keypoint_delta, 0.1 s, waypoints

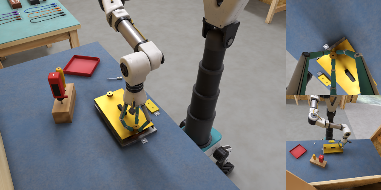R -30 741 641, 0 100 0, -82 0 58, 24, tips 0 -19 200, 15 9 200, -17 10 200. Base. Camera 808, 0 67 75, 100 0 0

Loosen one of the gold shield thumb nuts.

R500500500491500513511500487t500505498i492495497m507497498 B500499500
